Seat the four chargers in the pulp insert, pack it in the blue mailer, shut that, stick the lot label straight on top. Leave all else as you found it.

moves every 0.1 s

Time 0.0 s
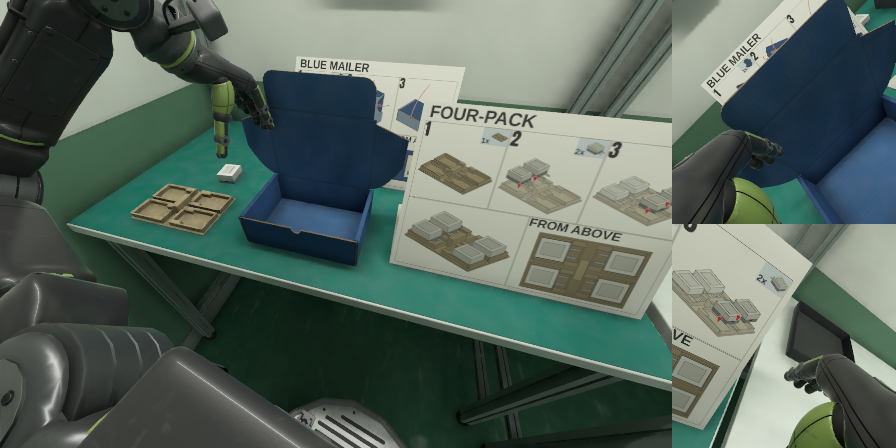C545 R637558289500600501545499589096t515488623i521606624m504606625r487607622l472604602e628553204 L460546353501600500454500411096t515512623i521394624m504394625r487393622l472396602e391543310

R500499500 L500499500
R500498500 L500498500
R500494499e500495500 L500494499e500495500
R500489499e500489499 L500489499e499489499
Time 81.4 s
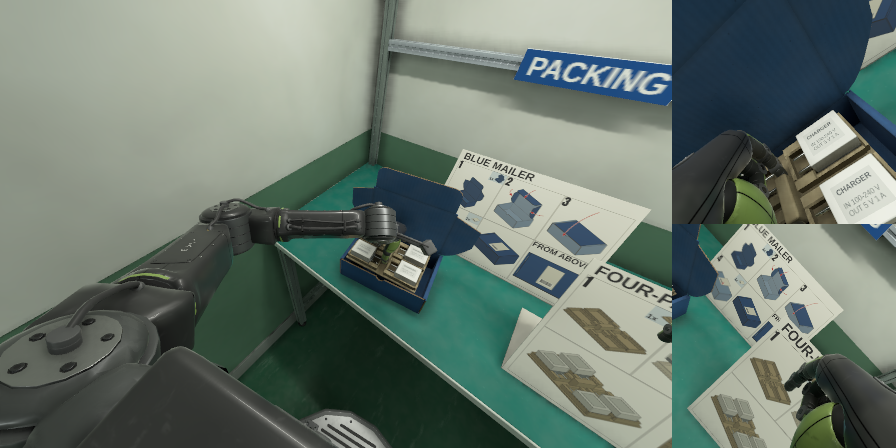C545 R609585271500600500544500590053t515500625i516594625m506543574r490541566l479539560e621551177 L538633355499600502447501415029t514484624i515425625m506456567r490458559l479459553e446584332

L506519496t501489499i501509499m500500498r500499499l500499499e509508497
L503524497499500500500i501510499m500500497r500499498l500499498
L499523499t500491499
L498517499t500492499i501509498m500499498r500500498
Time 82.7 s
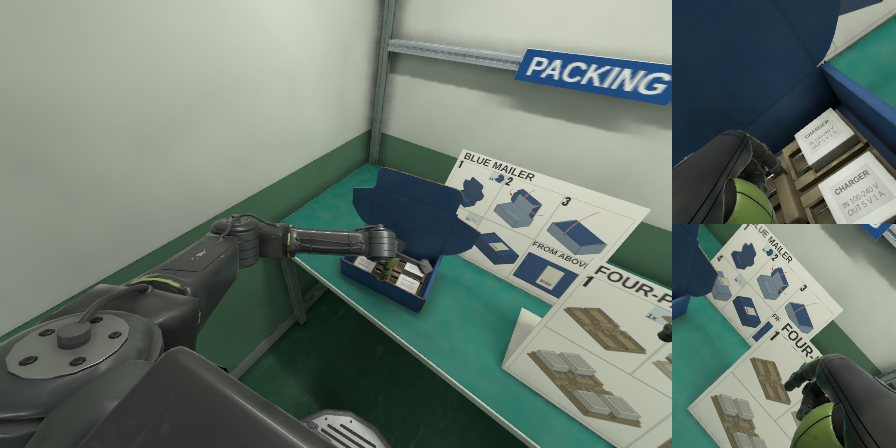C545 R609584272500600500544500590053t515500625i516594625m506543574r490541566l479539560e621551177 L540648355499600501447500415029t515484624i515425625m506456567r490459560l478459554e449590329

Rt500493500i505508500m499510532 Lt500493499
Rt500490499i506508500m499538546
Rt500491499i506507499m501559537
Ri504504499m501544518
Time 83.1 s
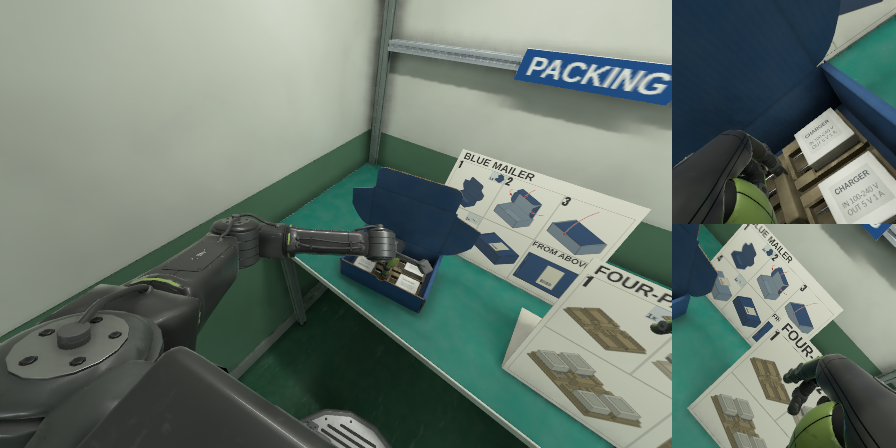C545 R609584272500600500544500590085t515490624i522603625m505578623r490541566l479539560e621551177 L540648355499600501447500415029t515484624i515425625m506456566r490459559l478459553e449590329

Rm501526501
Rm500511499
hold
Lt501490499i501508499m500500499
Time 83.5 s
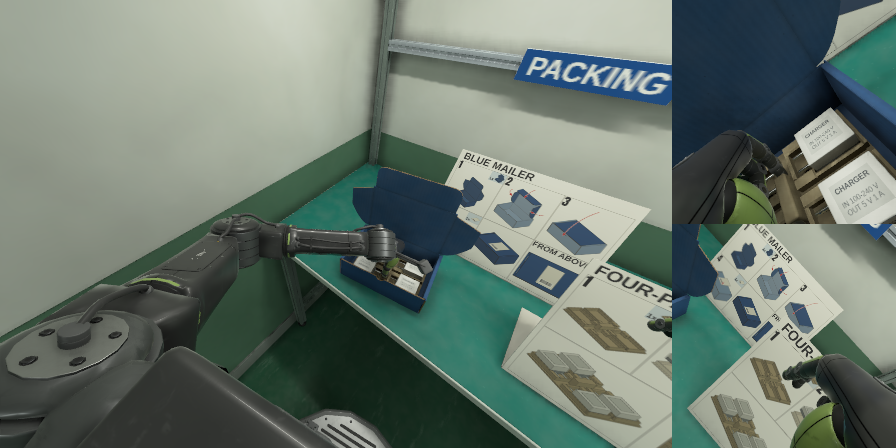C545 R609584272500600500544500590096t515488623i524605624m506605625r490541566l479539560e621551177 L540648355499600501447500415029t515484624i515425625m506456566r490459559l478460553e449590329

Lt501488499i501511499m500499498r499499498l500499499
hold
Li501511498m500499498l500499498
Lt500491499i501509499r500499499
Lt500493499i500506499
Lt500495499i500505499m500501501r500500501l501501501
Rt500502501i500499500m500499500 Lt500496499i500504499m500501502
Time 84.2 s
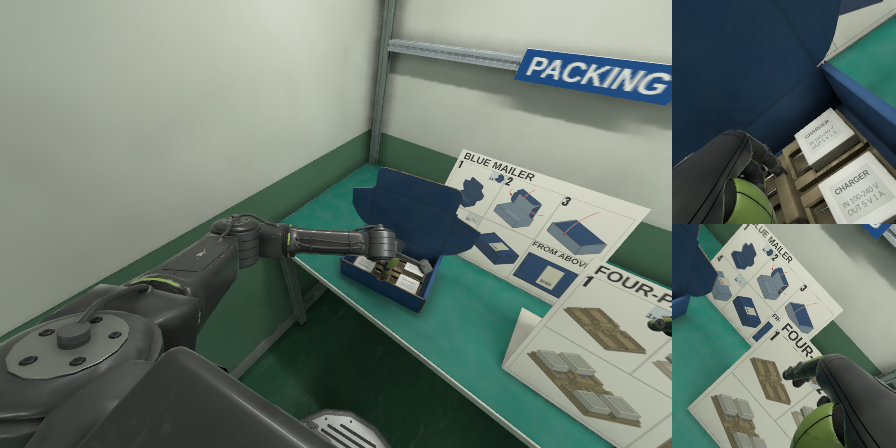C545 R609584272500600500544500590096t515488623i524605624m506606625r490541566l479539560e621551177 L540648355499600501447500415029t515484624i515426625m506455563r490457557l478459551e449590329

R496496505501500501500t500519502i500488501m500488500 Lt500498500i500502500m500500501l500500501
R492492514504500502500t500518502i500486501 Lt500499500i500500501m500499499r500500499l500499499
R486492527506501503500i500487500m500488500 L499496500t500502500i500498500
R481496538508501503500t500510500i500489500m500488500 L499490500t500504500i500496500l500500499
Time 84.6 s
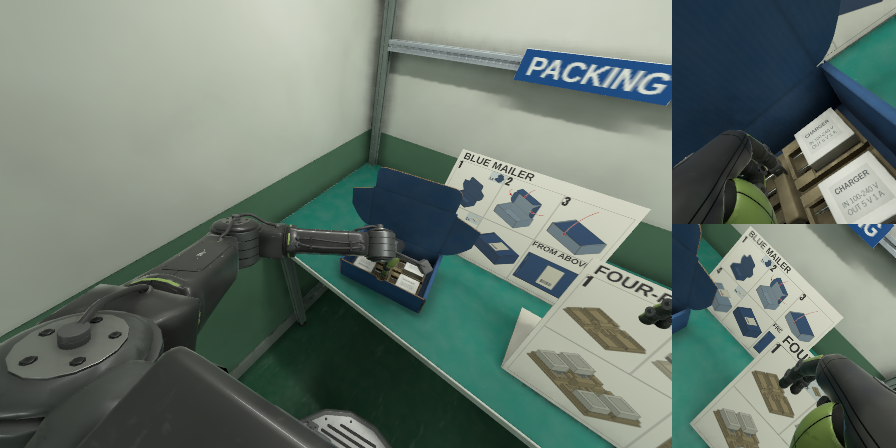C545 R606582278497600505545497589072t515505625i524591626m506594625r490541566l479539560e623551183 L540647355499600501447500415031t515485624i515424626m506455564r490458557l478458551e449590329

R478500545509501504500t500512500i500488500m500488500 L498482501500499499500t500505500i500494499m500501503r500500502l500501501
R477502547509501504500t500511500i500488500m500488500e508500544 L495474501498499497500t500503500m500501505r500500504l501502505
R476501546509501504500t500503500i500495500m500490500e506500546 L485469504496498493500t501500500i500498500m500500506r500501503l501501503
R475499546510500504500t500502500i500496500m500495500e504503544 L471467509494496489500t500499500m500500506r500503504l501502504
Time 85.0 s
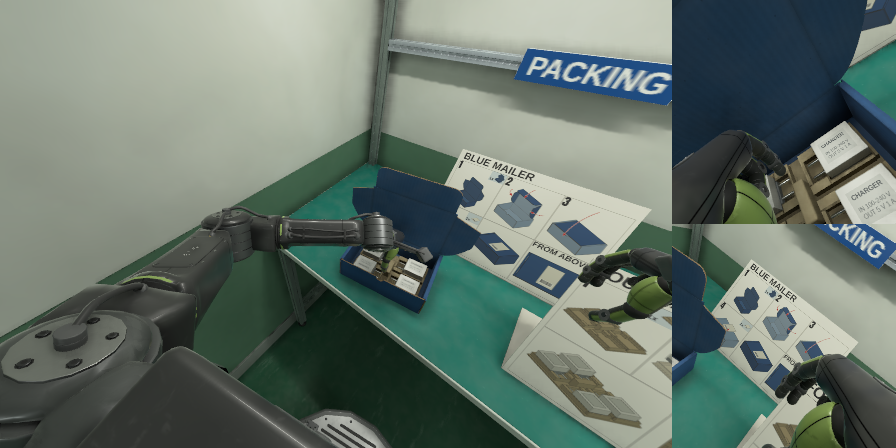C545 R596583298491598518546488588047t515516625i524578626m506579625r490541566l479539560e627551202 L537638355504600498448500414037t515489624i515418625m506456568r490458560l478460555e443586330

R475498546510501504500t500500499i500499500m501500500e501505546 L461469512493495486500m500501505r500502504l501502503
R475496547509501504500t501508499i499495499m500498499r500500499l500501499e498504547 L458469512492496486500t500499500m500501504r500502503
R475494546509501504500t500500499i500499500m500499500r500500501l500501500 L460468514492496487500r500500502l500500502
R475492546509501503500t500506499i500496499m500495499r500500499l500500499 L463466516493496487500r500500502
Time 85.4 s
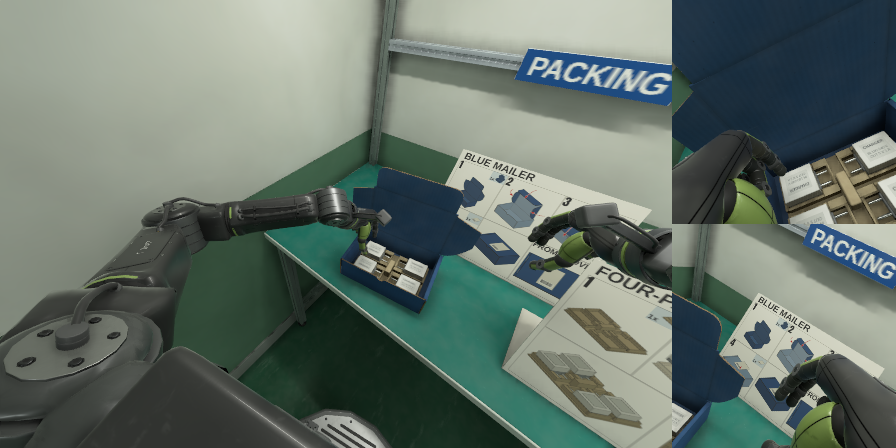C545 R586582319485594531548480585040t515520624i523574625m506576625r490541565l478539559e627553221 L522624361524596488454500411036t515488624i515419626m506456574r490461564l479462558e422580327

R475490545508501503500t500498500i500501500m500499500r500500501l501500500 L466465518494496487500e462478489
R475489544507500503500 L469464521494496487500l500499501
R474489544508500503500t500497501 L473465526494496486500
R474489544508501503500e481502541 L478467530494496486500
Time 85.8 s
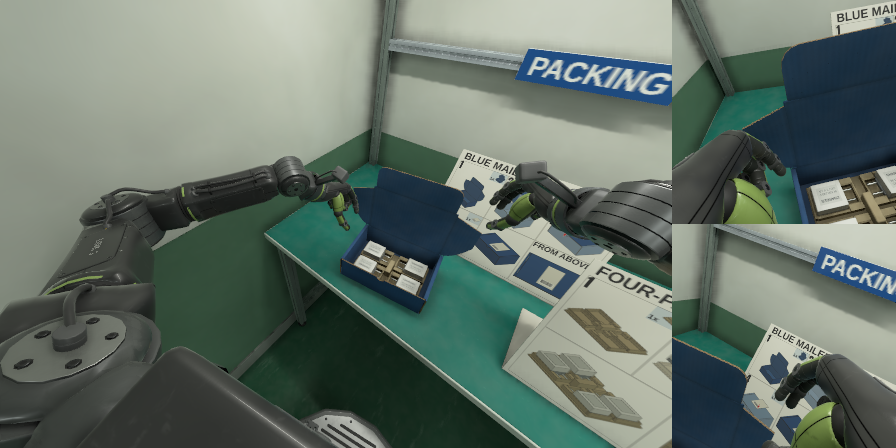C545 R575577340481589541550473583041t515519624i523575625m506575625r490540566l479539559e621555241 L509609370544588481460501408035t515488624i515419626m506456574r490460565l478461559e408571322

R474490542506501502500e478498541 L483471536494495486500
R475491541504500501500 L489475541494495486500
R479498533502500501500 L495486541494496486500
R484499523 L502491540496496486500
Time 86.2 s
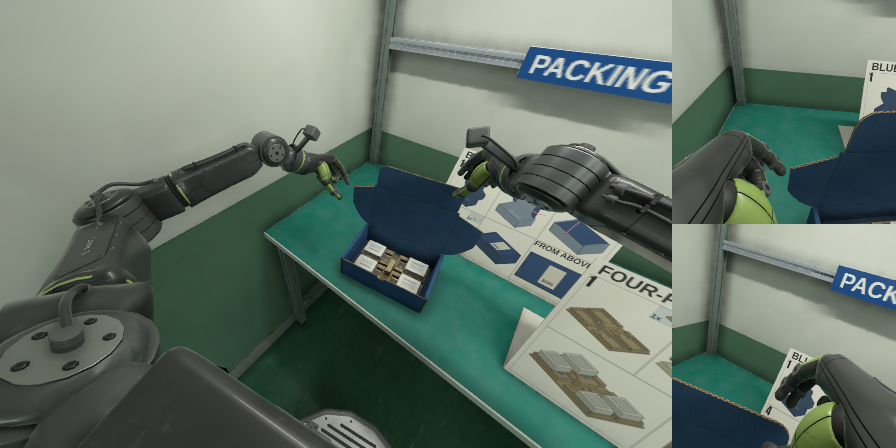C545 R564573357479587546551470581042t515518625i523575625m506575625r490540566l479539559e612553257 L505598387562575477466500406035t515488624i515419626m506456574r490460565l478461559e409571323

R492504512 L508504528497496488500
L512510512498497491500
R501499498 L509509501498498495500
L504503498
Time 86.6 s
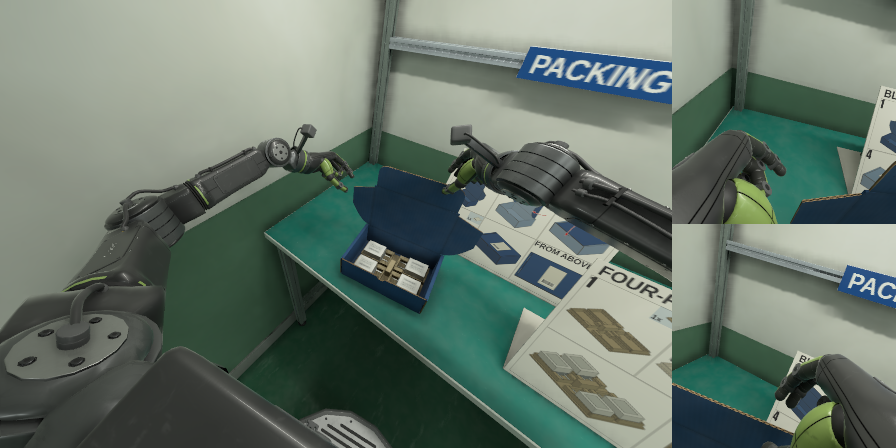C545 R562575361479586546551469580042t515518625i523575625m506575625r490540566l479539559e609554260 L509600395573564476469500405035t515488624i515419626m506456574r490460566l478461559e415576325

L501500498
hold
hold
hold
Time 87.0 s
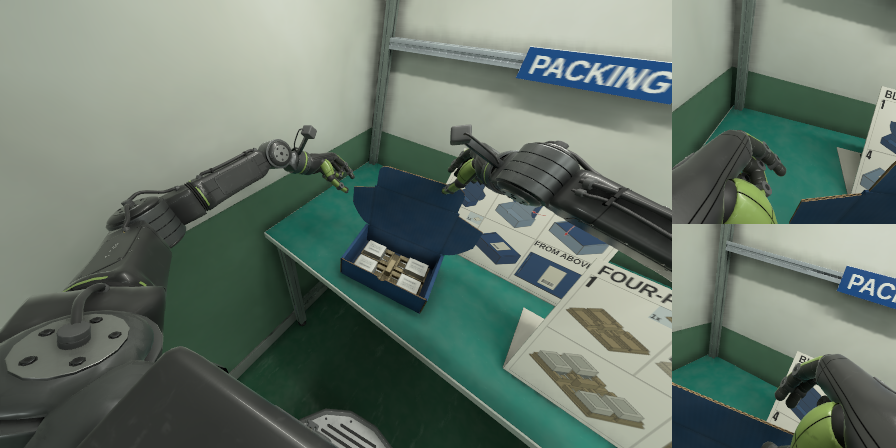C545 R562575361479586546551469580042t515518625i523575625m506575625r490540566l479539559e609554260 L509601395573564477470500405035t515488624i515419626m506456574r490460566l478461559e415576325

hold
R502498498 L502498497
hold
hold
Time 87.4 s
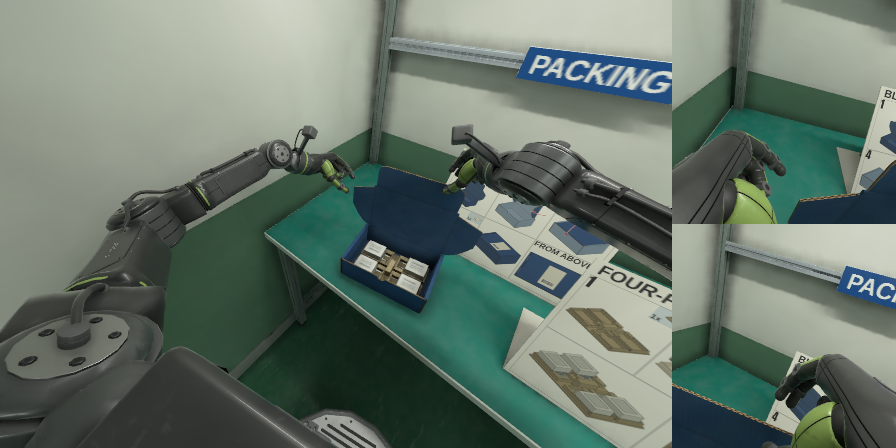C545 R562575361479586546551469580042t515518625i523575625m506575625r490540566l479539559e609554260 L509601395573564477470500405035t515488624i515419626m506456574r490460566l478461559e415576325

R501499498
hold
R500500499t500506500i500496500m500496500
R496506502
R492514505t500506500i500496500m500496500
R491517506t500505500i500496501m500496501
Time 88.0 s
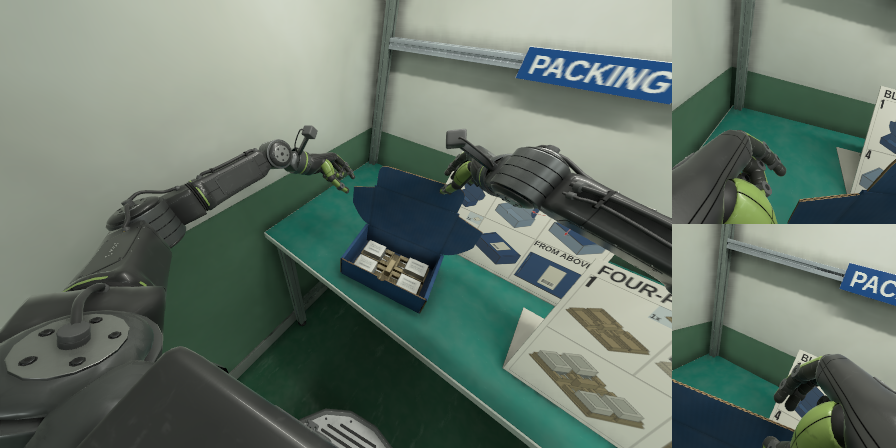C545 R561578362479586546551469580032t515524625i523571625m506571625r490540566l479539559e608556261 L509601395573564477470500405035t515488624i515419626m506456574r490460566l478461559e415576325

R492515506500499500500t500504500m500496501e493505507
R495509503t500504500i500495500m500495500e495501505
Rt500505500i500493500m500494500e498500502
Rt500505500i500493500m500494500
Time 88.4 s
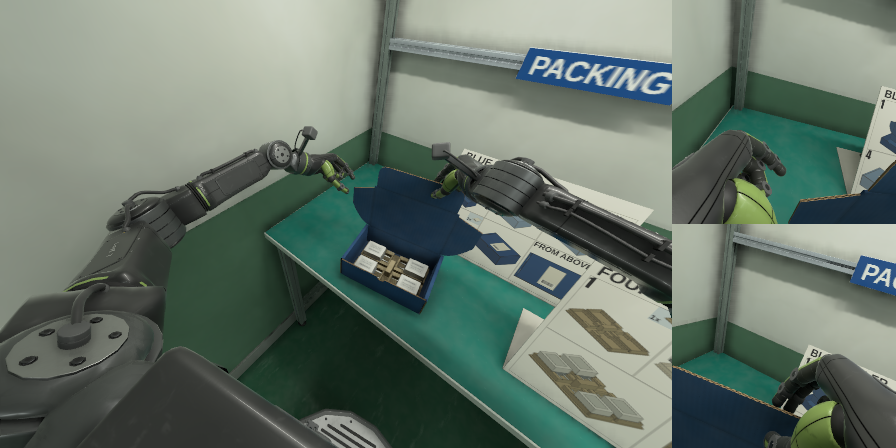C545 R558583364479586546550469581022t515529625i523566626m506566626r490540566l479539559e606558263 L509601395573564477470500405035t515488624i515419626m506456574r490460566l478461559e415576325

Rt500504500i500494500m500495500 L501498498
Rt500505500i500493500m500494500
Rt500505500i500493500m500494500
Rt499505500i500493500m500494500
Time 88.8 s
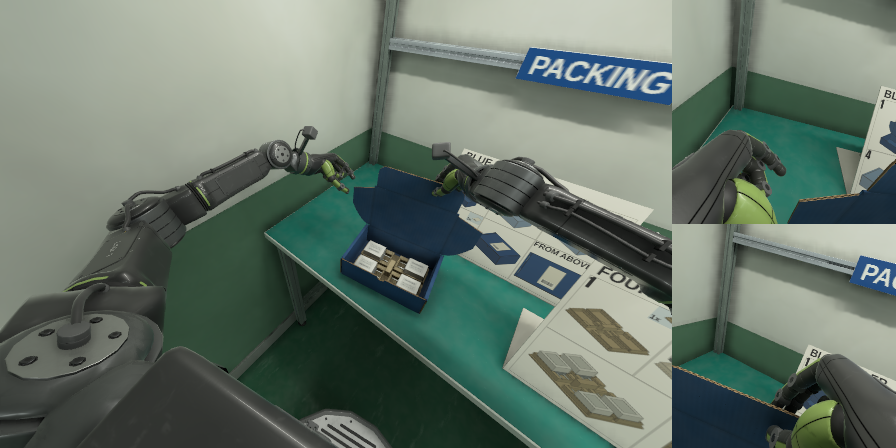C545 R558583364479586546550469581008t516535625i524557626m506558626r490540566l479539559e606558263 L509601395573564477470500405035t515488624i515419626m506456574r490460566l478461559e415576325

Rt499505499i500493499m500494499
Rt500505499m500494499
Rt501506498m500498498
Rt502518493i497490496m499494496r500500498l500500498
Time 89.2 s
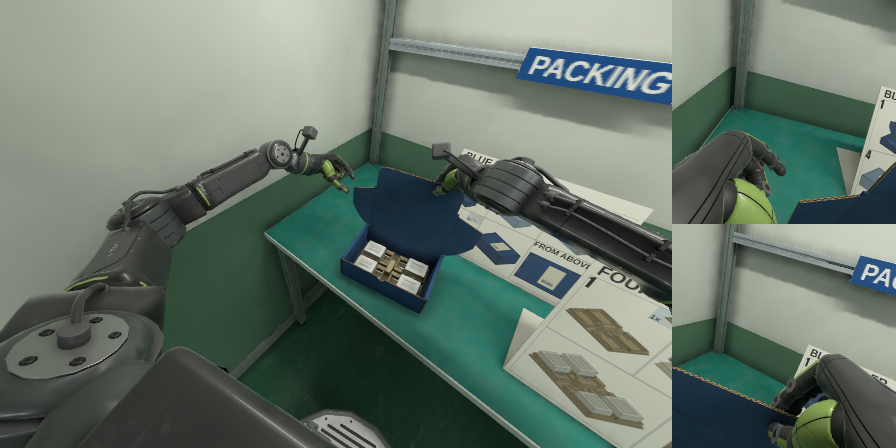C545 R558583364479586546550469581000t515537625i524553626m506552625r490540566l479539559e606558263 L509601395573564477470500405035t515488624i515419626m506456574r490460566l478461559e415576325

R500499498501500500500t503529486i496485493m499489493r500500497
R499499496506500497500t504532484i495482491m499487492l500500497
R498499494513500492500m499487493r500500497
R497500492516500490500r500500497l501501498
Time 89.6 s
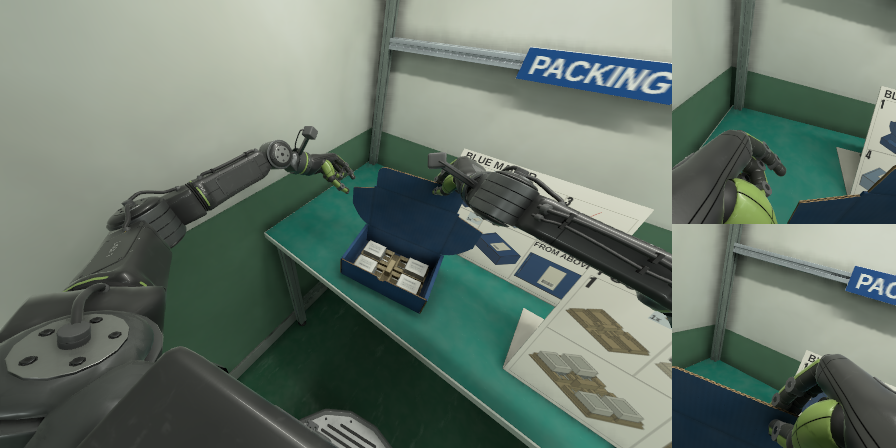C545 R558583364484583553548460578000t516540624i526553626m507551624r490540563l479539556e607560262 L509601395573564477470500405035t515488624i515419626m506456574r490460566l478461559e415576325

R496500491516500490500m498488493l501501498
R496501490516500490500r500500497l501501498
R495502490517500490500
R495503489516499491500i493481491r500501497l500500498e500517494
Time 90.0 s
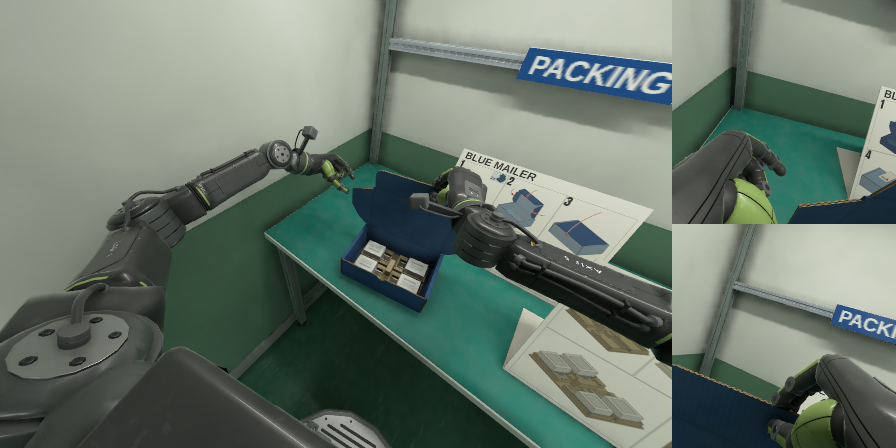C545 R556583361496570571541436565000t518540624i527554626m509551624r490540560l479540554e608569259 L509601395573564477470500405035t515488624i515419626m506456574r490460566l478461559e416576325

R494504488515499492500
R494507488514500492500t501530485i494480491r500501498l500500498
R494510488513500492500
R494514489513500492500
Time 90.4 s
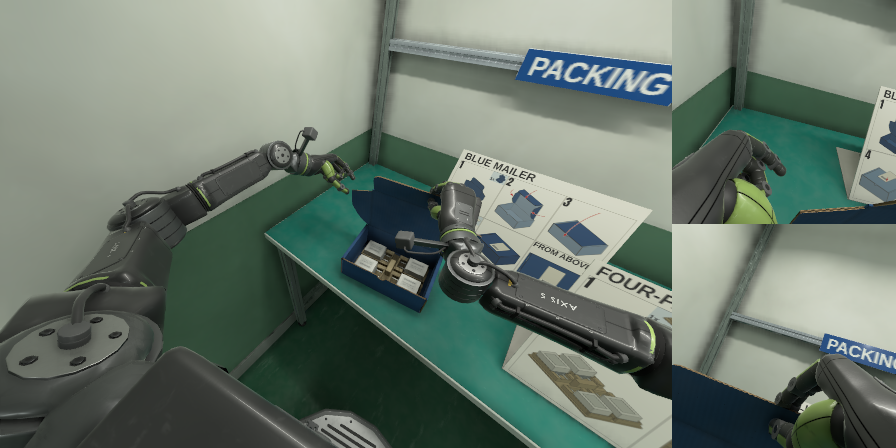C545 R554585357502554584531420551000t517541623i523555626m508552624r490541557l479541552e607576257 L510601395573564477470500405035t515488624i515419626m506456574r490460566l478461559e416576325

R495518490514500492500t502529486i496479490r500501499l500501499e493520497
R496522491514500491500
R496526493513500491500
R498528496513500492500t501526486m496485491r499501499
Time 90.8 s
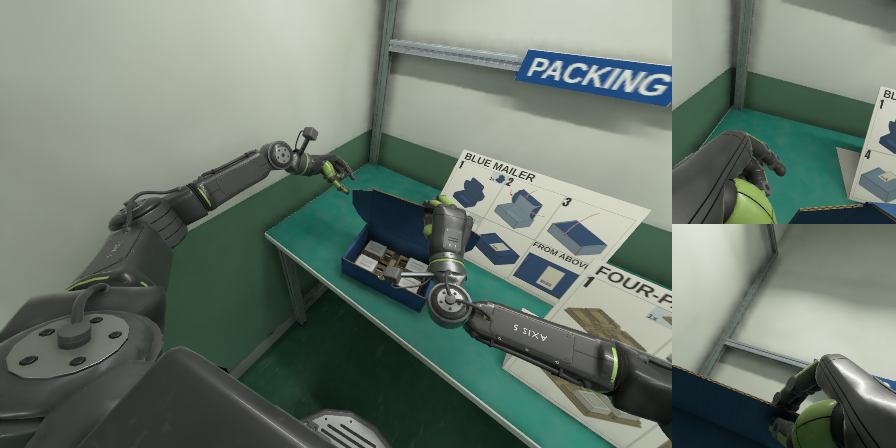C545 R552591353508534594520407532000t517542623i525554626m509553624r490542556l478541551e605585256 L510601396573564477470500405035t515488624i515419626m506456574r490460566l478461559e416577326

R499527498513500492500
R500524500511501492500t502528486i495482492
R502521501509501493500e489510504
R503517501507500495500t505530485i497485493m499485493
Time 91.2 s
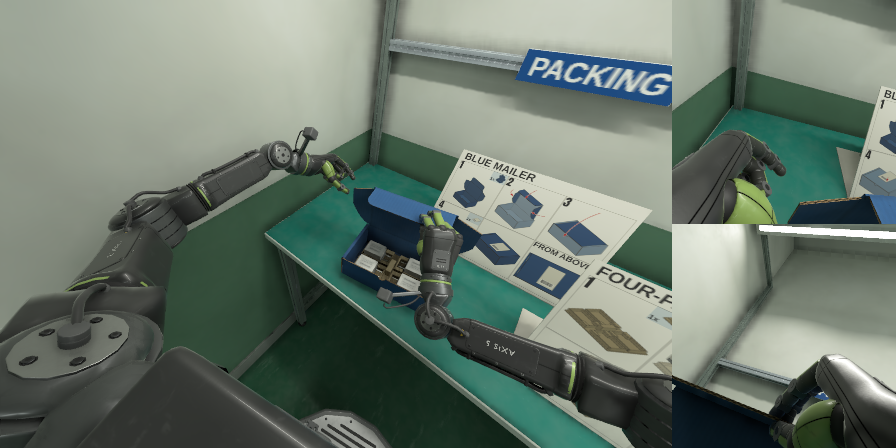C545 R551598353511515598509401514000t514539624i520551625m506554624r489543556l478542551e600591256 L510601395573564477470500405035t515488624i515419626m506456574r490460566l478461559e416576325

R503513501504500497500
hold
R505508500i502483492m502485492
hold
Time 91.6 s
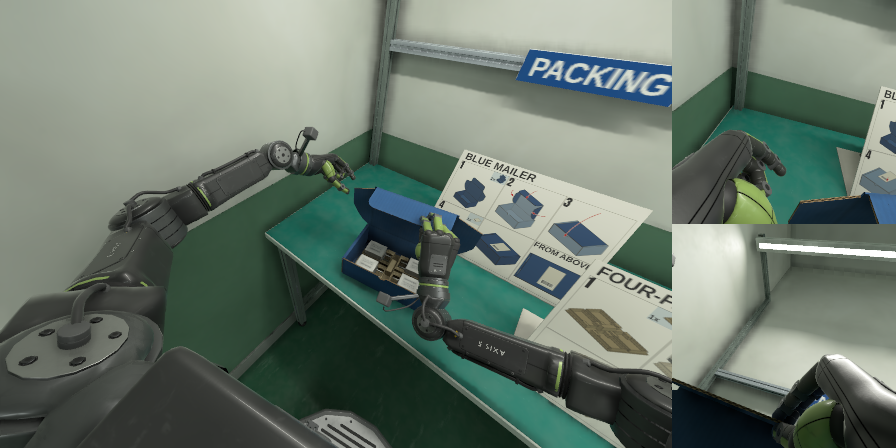C545 R551599353511508599506400508000t511539624i517551625m503555625r489543556l478542551e598592257 L510601395573564477470500405035t515488624i515419626m506456574r490460566l478461559e417576325

Ri501484493m503482491
Ri498486493m504481490 L501499499
Rt504525489i498488495m503482491
R501503500495500502500t500509497i499495498m499494497
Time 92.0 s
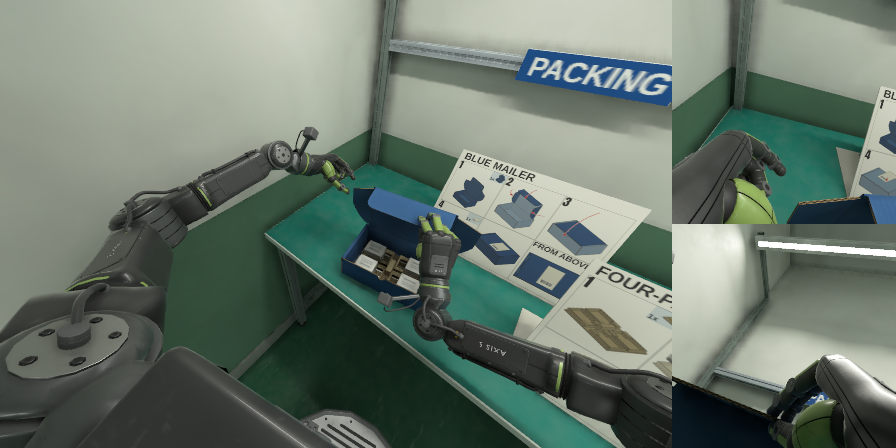C545 R551600353512509599506400508000t516540624i525552625m506556626r489543556l478542551e598592257 L510601395573564477470500405035t515488624i515419626m506456574r490460566l478461559e416576326

R500498499492500504500t497499500i498500500m495501500
R501491499489500506500t498497500i500502500m495503500
R502485499487501507500t499495500i499504500m497505500
R502481500486501508500t501484499i501518499m499514499r500499502l500499501
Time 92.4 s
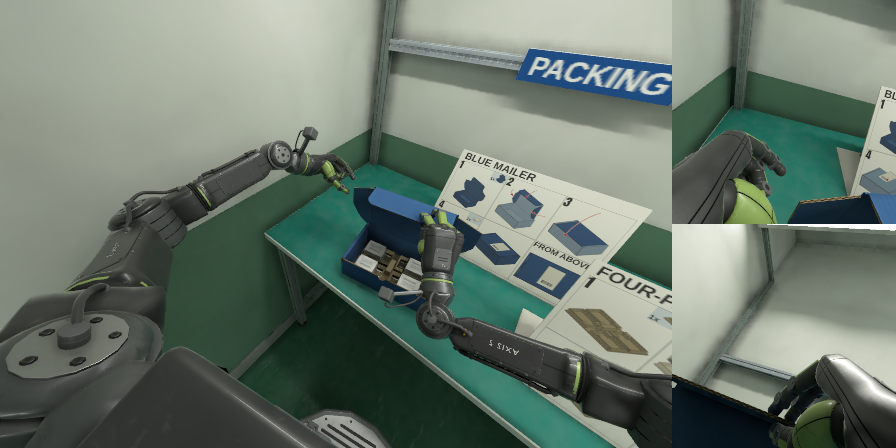C545 R551597353511523597514403521006t513537624i524556626m501559626r489543556l478542551e601590255 L510602395573564477470500405035t515488624i515419626m506456574r490460566l478461559e416576325

R503480501486500508500t501481500i499523498m501520499r500498506l501498505e511482501
R508482497487498510500t501486500i500520497m504513499r500499504l500499504
R514486492488497511500i500510499m504505500r500499503l500499503
R518488488488497512500i500500501m504499500r501498504l500500502
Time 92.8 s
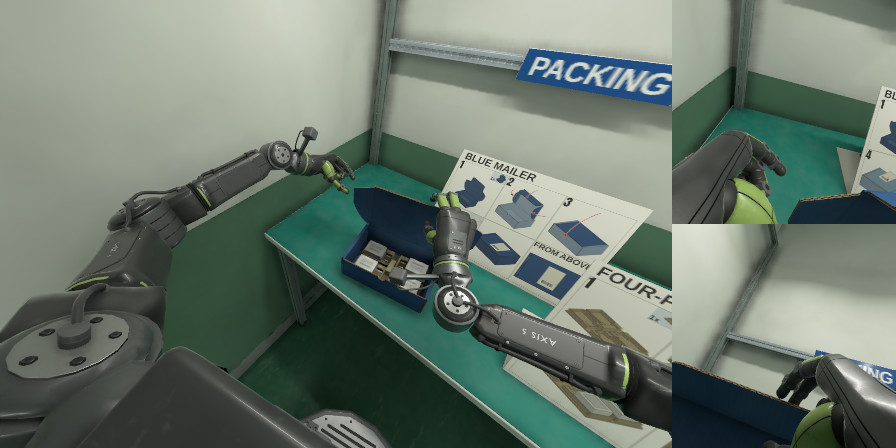C545 R554591352504542590526412540043t514519624i523579624m504576625r490541561l478540555e608583252 L510602395573564477470500405035t515488624i515419626m506456574r490460566l478461559e416576325

R520489487489497513500
R521492487489497513500i500497501l501500502e520482480
R523496487489498513500r500500502e519482479
R526497487490498514500t501500500l500500502e518484475
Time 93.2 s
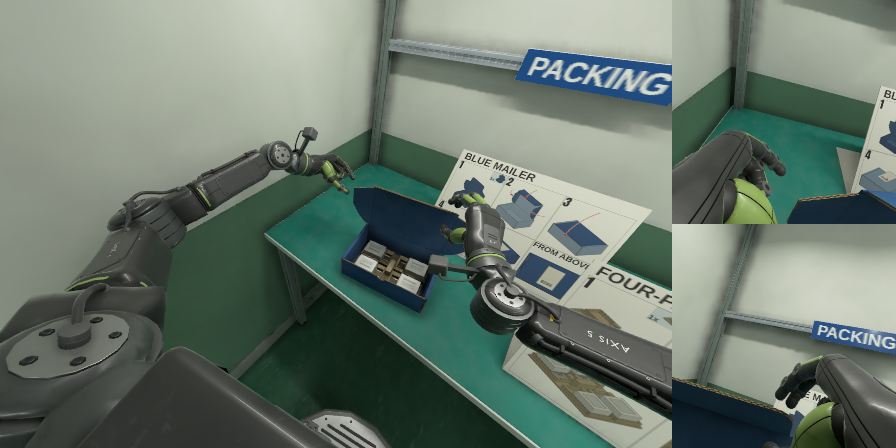C545 R562589346490556582540427555042t514518624i523576625m506575625r491539565l479540557e616576244 L509602395573564477470500405035t515488624i515419626m506456574r490460566l478461559e416576325

R528500486491499515500r500501501l500500502e517487472
R529500486491499515500e515486472
R528502486490499515500e514485472
R525503491490500514500e510486479
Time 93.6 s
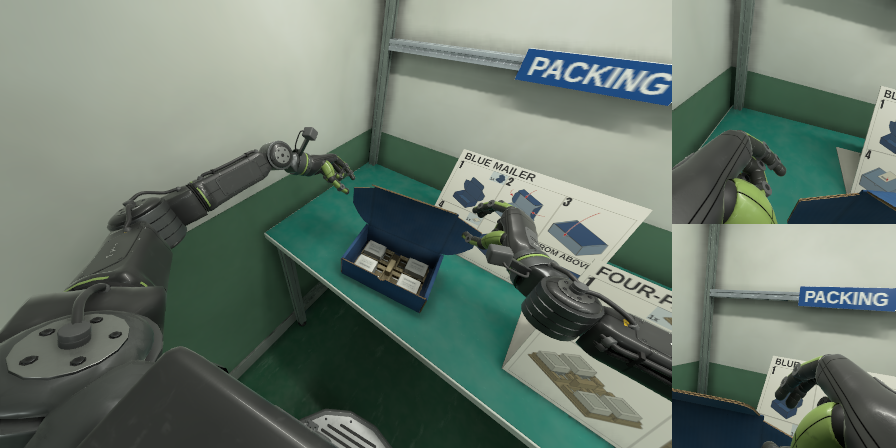C545 R574590341475564573553446565042t515518624i523576625m506575625r491540566l478539559e623570231 L509602395573564477470500405035t515488624i515419626m506456574r490460566l478461559e415576325

R522506496491501514500e507489485
R519510501491502515500e504490493
R516512505491502515500e501493500
R514512507491503514500
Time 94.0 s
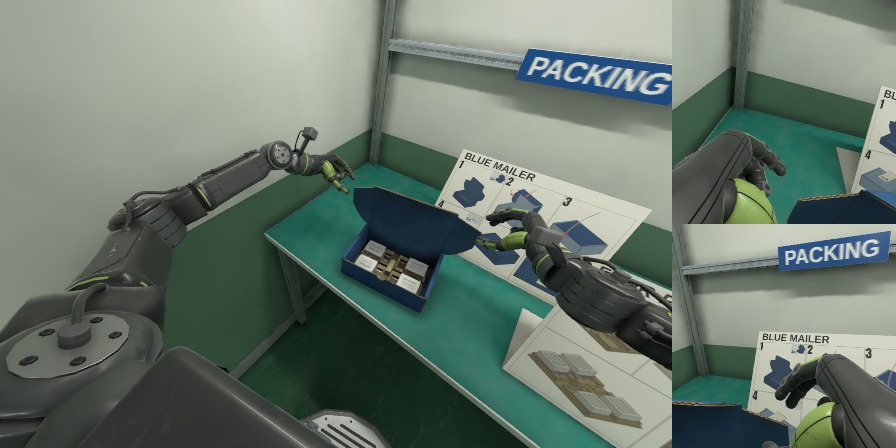C545 R582594341462566565565468570042t515518624i523576625m506575625r491540566l478539559e625566227 L509602395573564477470500405035t515488624i515419626m506456574r490460566l478461559e416576325

R514512507490503514500
R513512507491503514500
R512512506492503512500
R510509504493503510500
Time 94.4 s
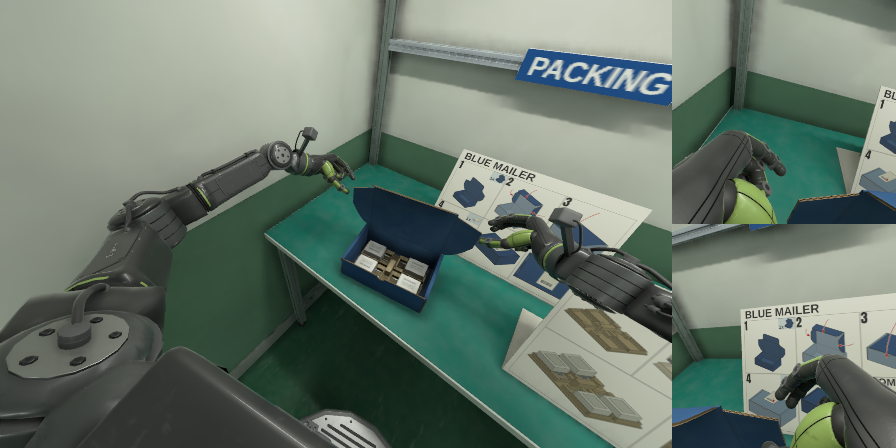C545 R587600344451565558572492569042t515518624i523576625m506575625r491540566l478539559e625564229 L509602395573564477470500405035t515488624i515419626m506456574r490460566l478461559e415576325

R508506503495502507500
hold
R501500499499500501500
hold
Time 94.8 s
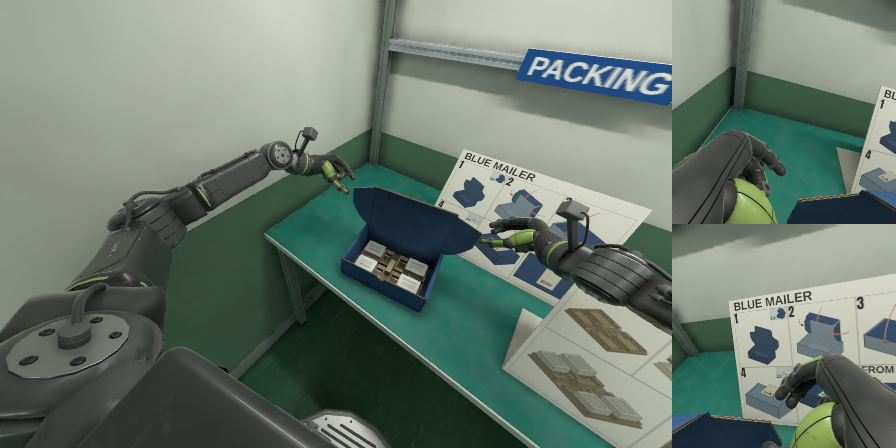C545 R589601345447564556573500568042t515518624i523576625m506575625r491540566l478539559e624563230 L509602395573564477470500405035t515488624i515419626m506456574r490460566l478461559e415576325

hold
R500499499
hold
hold
R499499499
hold
R499499499
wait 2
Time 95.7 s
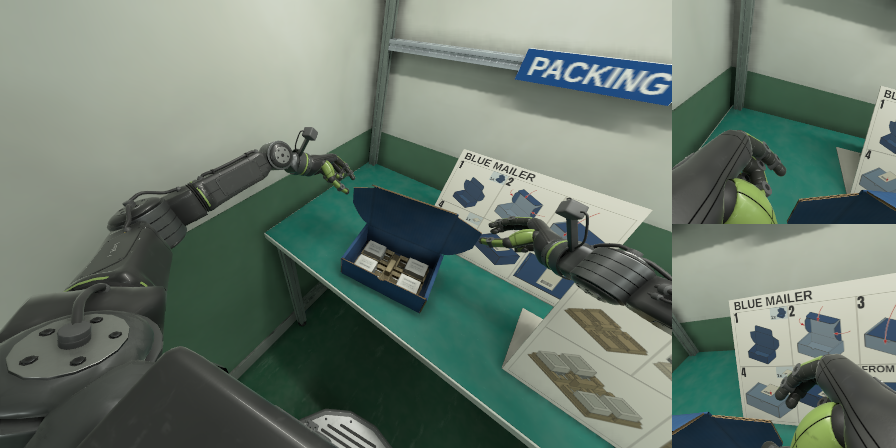C545 R588601345448564556573500568042t515518624i523576625m506575625r491540566l478539559e624563230 L509602395573564477470500405035t515488624i515419626m506456574r490460566l478461559e415576325

R494505503t500504500i500496500m500496500 L506505494t500495500i500505500
R489511508501500500500 L513511490501499500500
R488513509t500504500i500496500m500496500 L515513489t500495500i500505500
R490510507t500503500i500496500m500496500 L512509491t500496500i500506500
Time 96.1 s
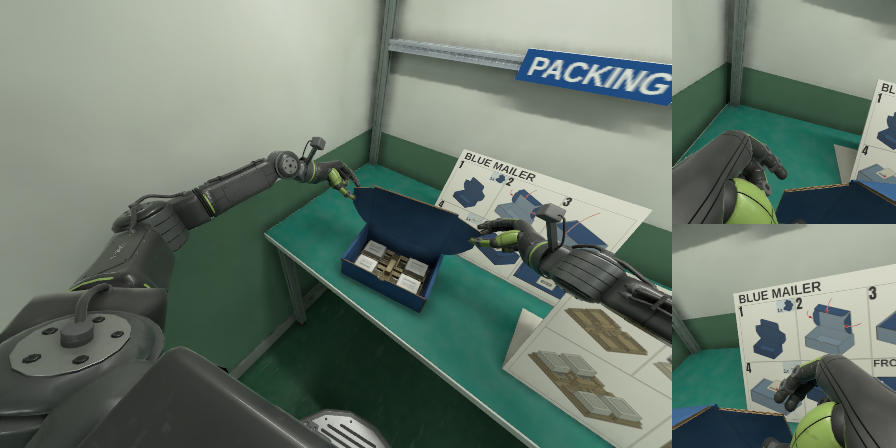C545 R584606349448564556573500568033t515522624i523571625m506571625r491540566l478539559e623567234 L514606392573564478471500404028t515483624i515424626m506456574r490460566l478461559e416578325

R494505503t500503500i500496500m500496500 L507505494t500496500i500506500
Rt500503500i500496500m500496500 L502501497i500506500
Rt500503500i500496500m500496500 Lt500496500i500506500
Rt500503500i500496500m500496500 Lt500496500i500506500
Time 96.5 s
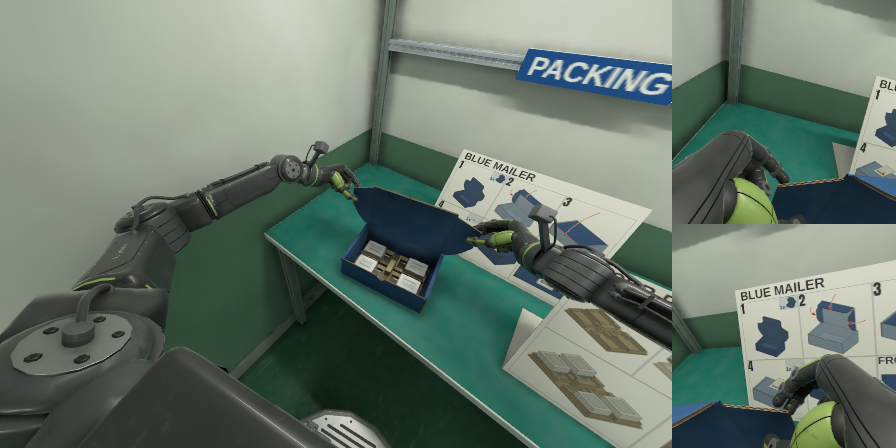C545 R583607349448564556573500568025t515526624i523566625m506566625r491540566l478539559e622568235 L515607391573564478471500404020t515478624i515431626m506456574r490460566l478461559e417579325

R500499499t500503500i500496500m500496500 Lt500496500i500506500
Rt500498500i500496500m500496500 Lt500496500i501506500
Ri500496500m500496500 Lt500496500i501506500
Ri500495500m500496500 Lt500496500i501506500
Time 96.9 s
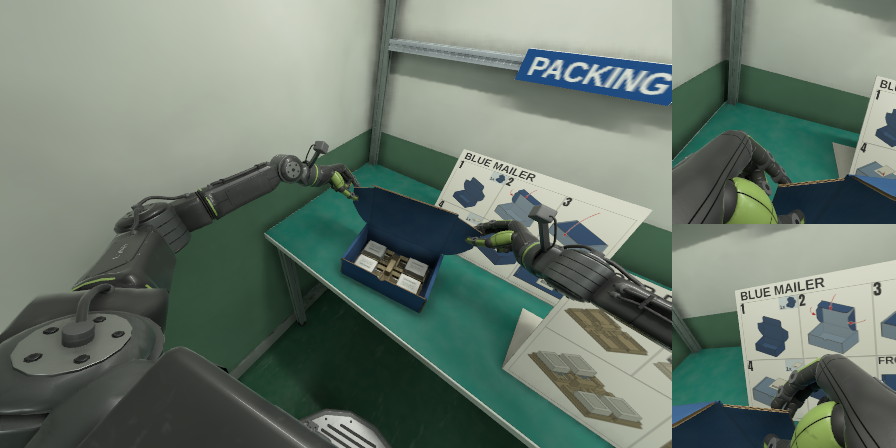C545 R583607349448564556573500568021t515525624i523561625m506561625r491540566l478539559e622568235 L515607391573565478471500404011t515474624i516439626m506456574r490460566l478461559e417579325

Ri500495500m500496500 Lt499496500i500506500
Ri500495500m500496500 Lt499495500i500506500
Ri500495500m500496500 Lt500495500i501506500
Ri500495500m500495500 Lt500495500i501506499
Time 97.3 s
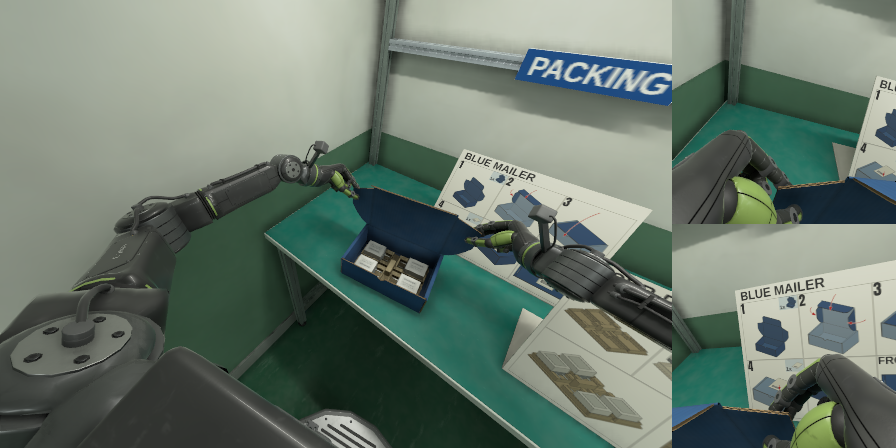C545 R583607349448564556573500568016t515524624i523555626m506556625r491540566l478539559e622568235 L515607391573564478471500404003t515468624i516445626m506456574r490460566l478461559e417579325

Ri500495500m500495500 Lt500495500
Ri500496500m500495500 Lt500495500i500503499
Rt500510498i499496498m500497498 Lt500495500i499500500
R499499498500502500500t501521495i498492496m499493495r499500498l500500498 L500499498500499500500t500499500
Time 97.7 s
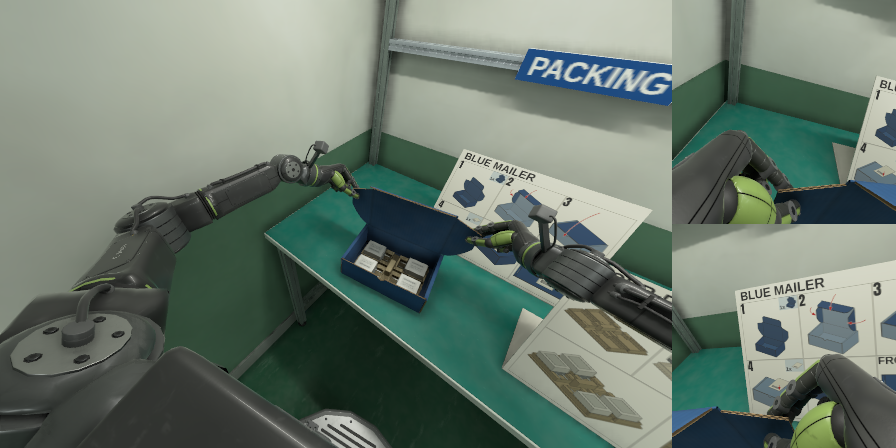C545 R583607349448564556573500568005t515529623i523549624m506551625r491540566l478539559e622568235 L515607391573564478471500404000t515464625i516447626m506456574r490460566l478461559e417579325

R498500497500508499500t503531489i497488493m499489492r500500497l501500497e497505505 L499499496500492500500t501488496i502513495m500500499r500499499l501500499
R496500495500514499500t503526489i497489494m499489493r500500497 L498499494500485500500t503477490i505526487m500500497r500500497l501500497
R495499494500518500500t503525489i497488494m498486492r500500497l501501498 L498499491500482500500t504469484i507532480
R495499494500519500500i497487494r500500497l500500498 L498498490500482499500i507531481m500500497r500500497l501500497e493504494
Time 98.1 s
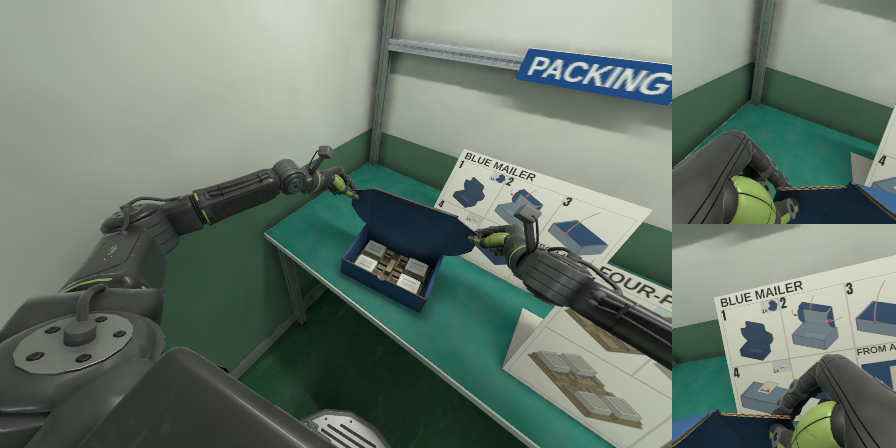C545 R582607348461564566586499551000t514536622i520547623m506551624r490540562l479540556e620572237 L515607389576565494492500400000t514461623i517450625m506456571r490460563l479461557e413578323

R494499493500519500500i499486494m498485492r500500497l500500498 L498498490501481499500i507532481m500500497r500500497l501500498e497509494
R492500493500519500500t505525489m498484491r500500497l500500498 L499498489501481500500m500500497l500499498
R489499492500518500500 L500498487500482500500t506471486m500500497r500500497l500500498
R486499492500517500500i497488494m498483490r500501498l500501498e484509523 L501498484500483499500
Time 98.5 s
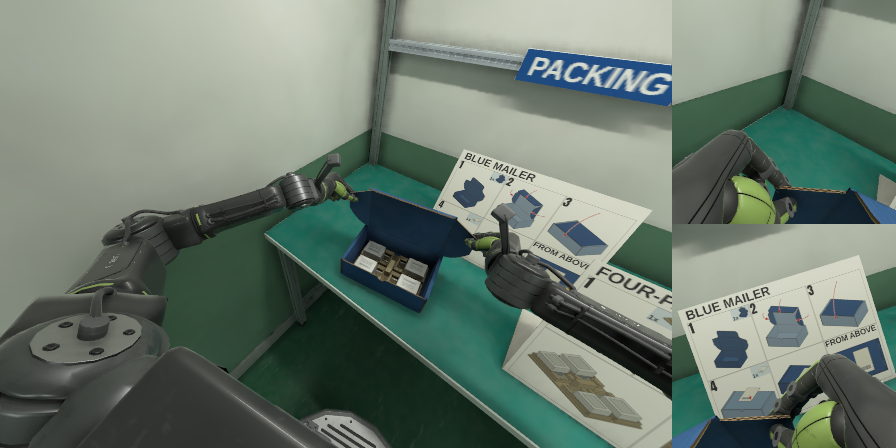C545 R580607345481564574597499526000t514536622i522546624m506551625r491540559l479540553e615577244 L513608386575564515519500402000t513460623i517449625m506456567r490460560l479460554e412583320

R483499493500515500500e482507525 L503498481500485499500t507472486m500500497r500499497l500499498
R479498494500514500500e480508526 L506498479500486500500
R477499497500512500500r499501499l500501499e476510527 L510499477500487500500t506473487i507534480m500500497l500499498
R477499500500511501500e474508527 L513499478500489500500
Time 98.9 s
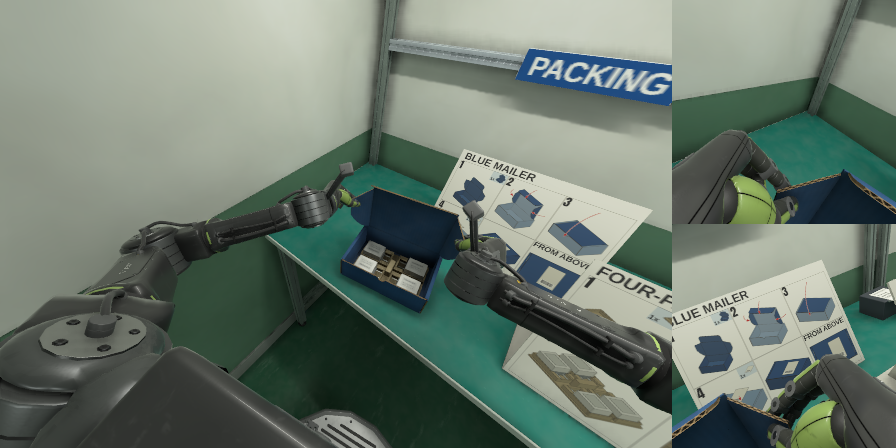C545 R573607343497564577600499505000t516535623i525548624m506547623r490541557l478541552e608580254 L514607379570564531540501408000t515460623i517449625m506456564r490459557l478459552e416589319

R478499502500509501500i494486493m499489493l500501499 L515499480500491500500i507533481m500499498r500499499l500499499
R478499505500507500500i493485492r500501499 L517498482500493500500
R480500507499505500500 L517499485499495500500t503470485r500498499
R483499508499503500500i495482491m499492495r500501499 L517499489499496500500
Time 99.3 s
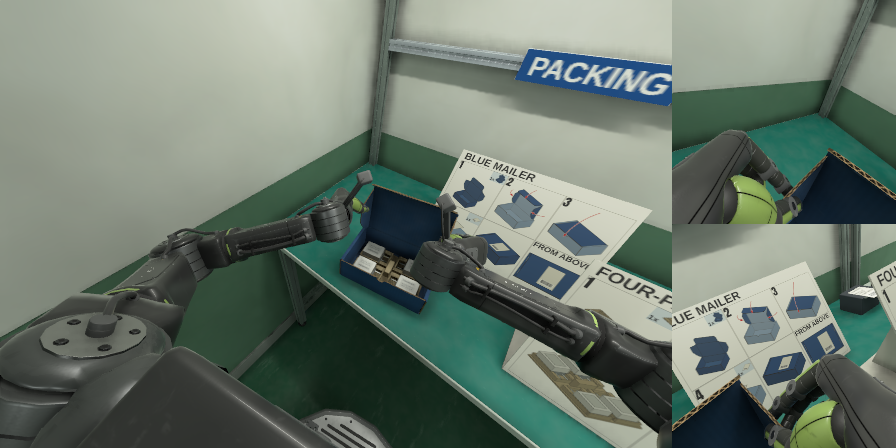C545 R567607345506564576600499492000t519534623i524550625m505546622r490542556l478542551e598583263 L519607374566565539550501414000t518462624i517449626m506455563r490458556l478458551e425594320

R486499507500502500500t500528488i495484492r500501499 L516499491499498499500
R488499506500500501500 L515498491500500499500
R489499505 Lt498471485i507534480r499499500
Rt496528487i494482491m498492495
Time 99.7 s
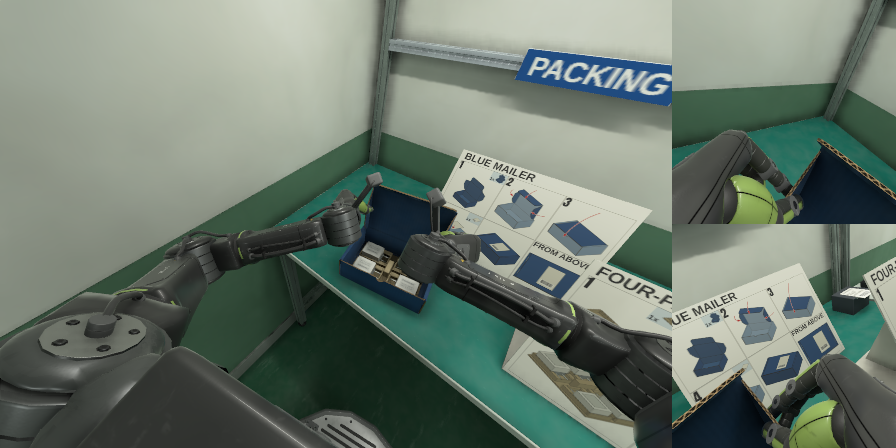C545 R565607347510565576599499487000t521535623i525551626m507547623r490543556l478542551e593583266 L520607373563565543555502416000t520461624i516447626m506455563r490457556l478458551e430597321

hold
Lt497472486i508536479
R492500502501495501500t495524489m502496498 L509499493t496475488i507534481
R490503498503495500500t494520491i495483492m502497499 L507501490500505497500t494478490i506531484
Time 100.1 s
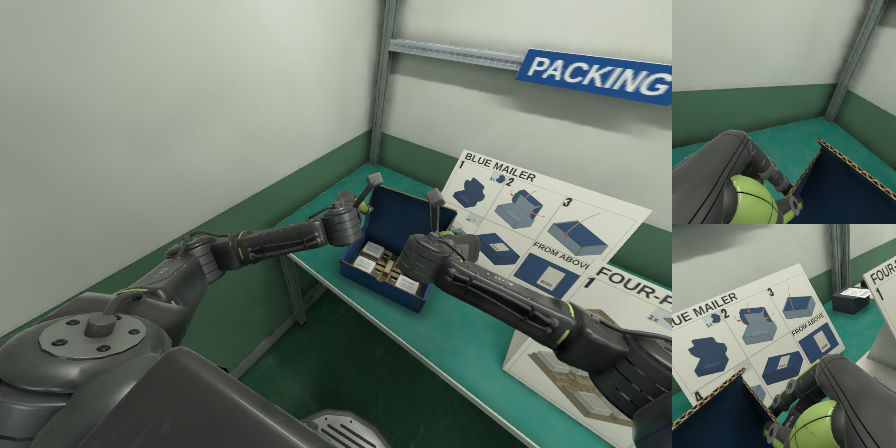C545 R565607346511564576599499487000t521535623i524552626m504546622r490543556l478542551e593583267 L521607373563564543555502416000t520461624i516447626m506455563r490457556l478458551e430597321

R488505493505494499500t493517493i495484493m502498500 L503505485502506495500t494481492i506528486e488502495
R485509488507493498500t492516493i495485493m501499500e500518490 L500508481505507494500t493483493i505527487e481504490
R485513485509493497500t492515495i497485494m500499500e498526485 L498512478507507493500t494484493i505525488e478507485
R486516484510494496500t493514495i502486494m500497499e497528482 L496515478508507492500t494484494i504524489
